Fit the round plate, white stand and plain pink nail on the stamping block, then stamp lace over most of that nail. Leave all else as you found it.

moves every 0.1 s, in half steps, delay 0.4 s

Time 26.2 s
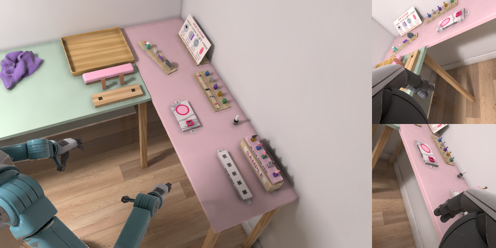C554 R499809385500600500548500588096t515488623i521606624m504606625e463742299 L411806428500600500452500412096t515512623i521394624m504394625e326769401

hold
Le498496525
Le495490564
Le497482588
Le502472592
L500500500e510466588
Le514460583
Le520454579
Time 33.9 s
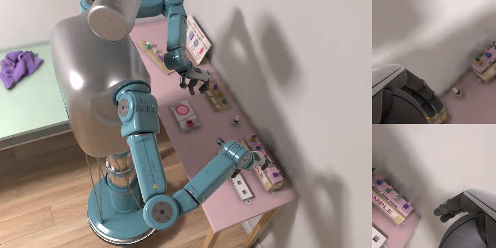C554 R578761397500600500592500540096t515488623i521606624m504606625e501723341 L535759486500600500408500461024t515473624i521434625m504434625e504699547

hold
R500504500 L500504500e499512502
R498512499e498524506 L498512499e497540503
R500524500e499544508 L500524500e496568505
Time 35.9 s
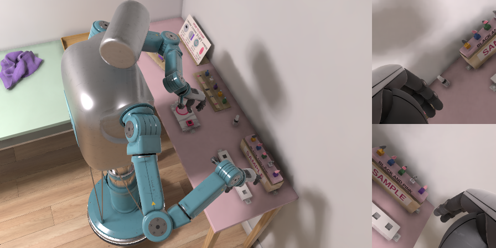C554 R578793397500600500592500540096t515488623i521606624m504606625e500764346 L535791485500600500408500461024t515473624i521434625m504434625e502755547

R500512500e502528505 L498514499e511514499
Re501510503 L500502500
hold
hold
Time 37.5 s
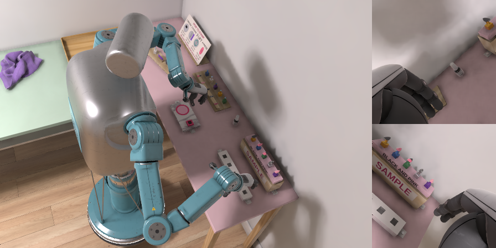C554 R578801397500600500592500540096t515488623i521606624m504606625e500775348 L539801512500600500411500455024t515473624i521434625m504434625e494755570

L474518626500492500500e390482555
L471518628500492500500
L469518627500492500500
L467520626500492500500
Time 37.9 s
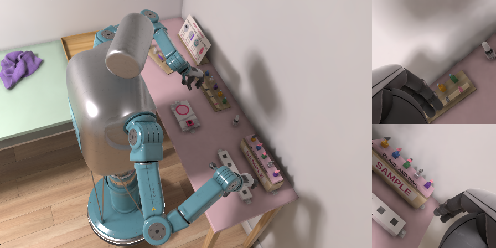C554 R578801397500600500592500540096t515488623i521606624m504606625e500775348 L536804536500600500413500450024t515473624i521434625m504434625e478753584

L464520625502492501500
L462520622502492501500
L461522620500492500500
L457526619500492500500
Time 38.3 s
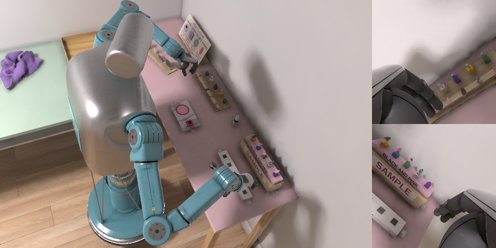C554 R578801397500600500592500540096t515488623i521606624m504606625e500775348 L529808567500600499417500445024t515473624i521434625m504434625e448748595

L454528617500492500500
L450530610500494500500
L450532591500494500500
L453532569
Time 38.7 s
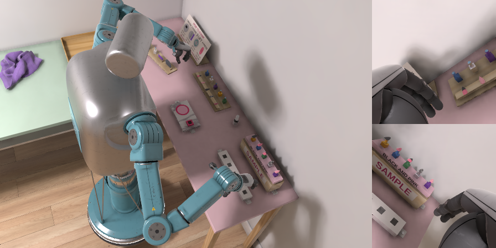C554 R578801397500600500592500540096t515488623i521606624m504606625e500775348 L522813590499600500419499441024t515473624i521434625m504434625e435746596

L465524541
L479516518
L492508504
hold
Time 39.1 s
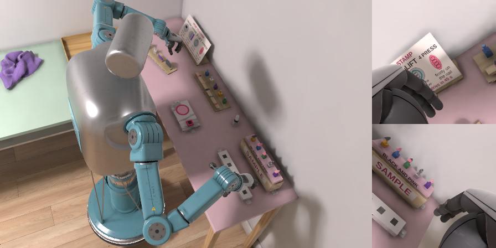C554 R578801397500600500592500540096t515488623i521606624m504606625e500775348 L510820614499600499422499437024t515473624i521434625m504434625e424743595

hold
hold
L498510493
L496522486501500498500
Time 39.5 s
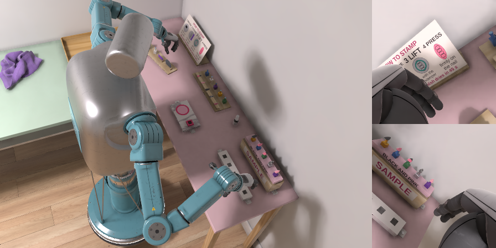C554 R578801397500600500592500540096t515488623i521606624m504606625e500775348 L507822616499600500422499437024t515473624i521434625m504434625e423743595

L494538479
L495548477
L495548484e518512502
L498542495t500497500i500502500m500503500
L500528500t500495500i500505500m500505500
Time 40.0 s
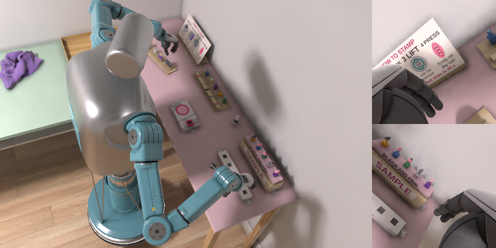C554 R578801397500600500592500540096t515488623i521606624m504606625e500775348 L507825614500600500422500437024t515473624i521434625m504434625e423744595

L498518499t500495500m500505500
L500506500t500495500i500505500m500505500
Lt500495500i500505500m500505500
Lt500495500i500505500m500505500
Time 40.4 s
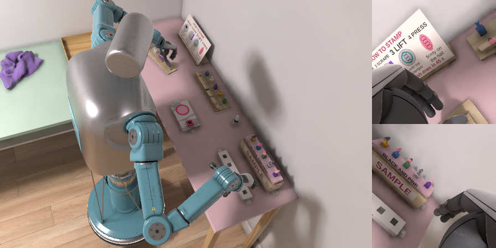C554 R578801397500600500592500540096t515488623i521606624m504606625e500775348 L506834611500600500422500437023t515472625i521434625m504434625e426746595

Lt500495500i500505500m500505500
Lt500495500i500505500m500505500
Lt500495500i500505500m500506500
Li500504500m500502500
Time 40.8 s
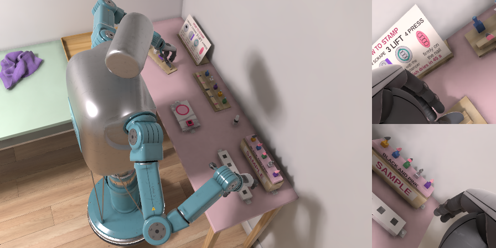C554 R578801397500600500592500540096t515488623i521606624m504606625e500775348 L506836611500600500422500437009t515465625i521441625m504442626e426747595

Lt500494497i500504498m500502498
Lt501488495i499507497m500503497
Lt501484494i499509496m500505497
Lt501485494
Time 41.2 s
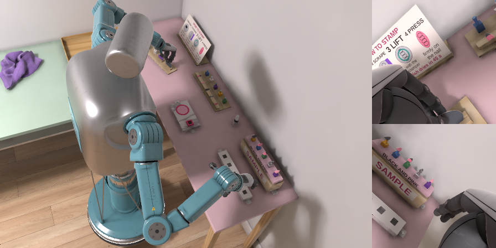C554 R578801397500600500592500540096t515488623i521606624m504606625e500775348 L506836611500600500422500437000t515461625i521447626m504447626e426747595

hold
Li499509496m501506498
hold
hold
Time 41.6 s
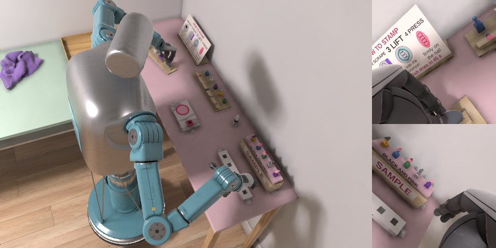C554 R578801397500600500592500540096t515488623i521606624m504606625e500775348 L506836611500600500422500437000t515459624i521448625m504447625e426747595

L500496500
L500490500
L500478500
L501468496501504498500
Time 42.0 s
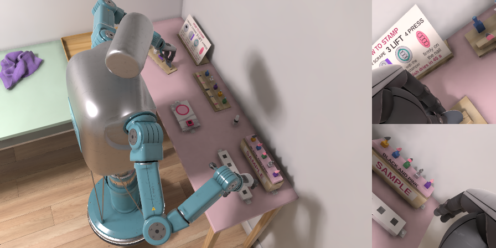C554 R578801397500600500592500540096t515488623i521606624m504606625e500775348 L506836611500600500422500437000t515459624i521448625m505447625e426747595

L503462484499514496500
L506462470499526491500
L511470449497542484500
L516480427496554480500
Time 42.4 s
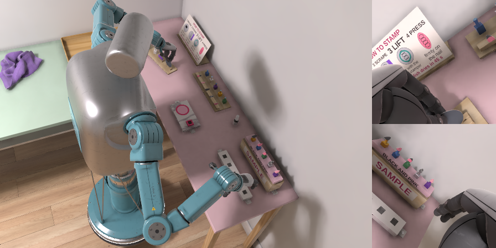C554 R578801397500600500592500540096t515488623i521606624m504606625e500775348 L506833611500600500422500437000t515459624i520448625m505448625e425745595

L520490412495560477500
L520496410495560477500
L516500429495544484500
L511500455498528489500
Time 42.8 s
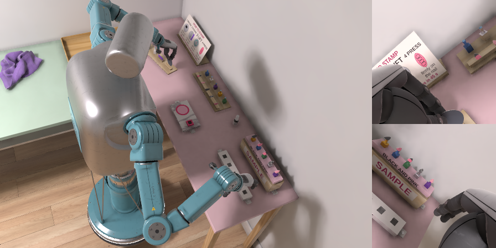C554 R578801397500600500592500540096t515488623i521606624m504606625e500775348 L508826603509600498410507458000t515459624i520448625m505448625e419742594

L507502467498520493500
L508504465498518493500
L508502465498518493500e522488510
L511502468498518493500e534480512
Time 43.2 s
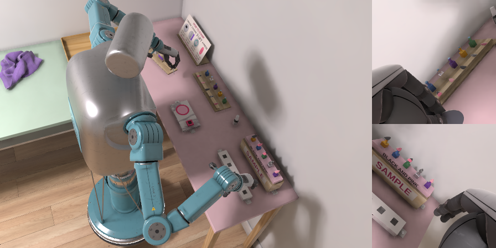C554 R578801397500600500592500540096t515488623i521606624m504606625e500775348 L512825587520598490402519491000t515459624i520448625m505448625e419742594

L512500466499522491500e549470512
L512502445498534487500e557472511
L516506423497548484500e567492508
L520512403498556482500e570510505
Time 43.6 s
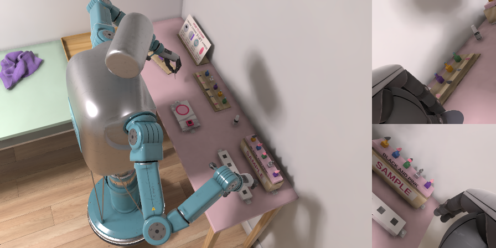C554 R578801397500600500592500540096t515488623i521606624m504606625e500775348 L514825579523596486403524504000t515459624i520448625m505448625e422742595

L525514395496560480500e574528500
L529516391495562477500e580540494
L528520393495562477500e585548487
L523526407496552480500e574552481
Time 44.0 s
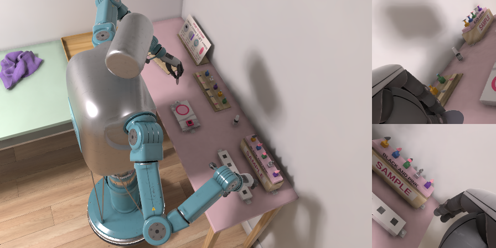C554 R578801397500600500592500540096t515488623i521606624m504606625e500775347 L517825568529593478410534527000t515459624i520448625m505448625e434738597

L520530424497540484500e560548478
L513524450497524490500
L507518475499510496500
L503508491
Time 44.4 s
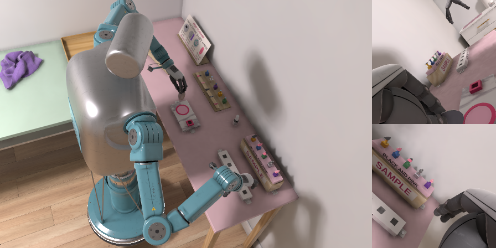C554 R578801397500600500592500540096t515488623i521606624m504606625e500775347 L523829541529587460442549565000t515459624i520448625m505448625e455749594

hold
L500500500
hold
Lt502487496i500508497m500506497
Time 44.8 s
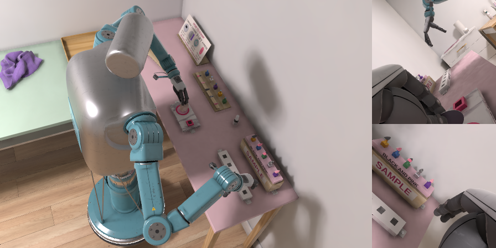C554 R578801397500600500592500540096t515488623i521606624m504606625e500775347 L526834532528585455456553572000t515459624i520448625m505448625e461754591

L500502500t502490497i500506498m500505497
L498506499t501491497i500505498m500504497
L496510501t501492497i500505498m500503498
L494512504t500493497i500505498
L495514509t500494498i500504498
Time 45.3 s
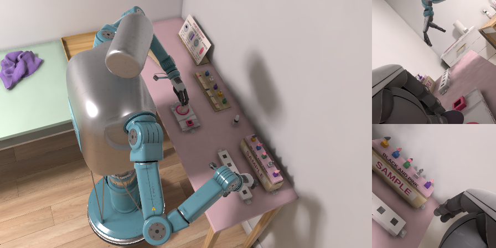C554 R578801397500600500592500540096t515488623i521606624m504606625e500775347 L526834532528585455455553572000t516459624i521447625m505448625e461754591

L494514513m500502499
L492516512t500494498
L492516512i499503499
L494516511
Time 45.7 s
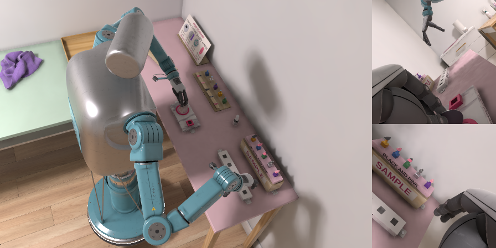C554 R578801397500600500592500540096t515488623i521606624m504606625e500775347 L525837532528585455455553572000t516459624i521447625m505448625e460756591

L495518509
L496516505
L497514503t501493498i500503499
L499508504t500496499i500501500m500502499
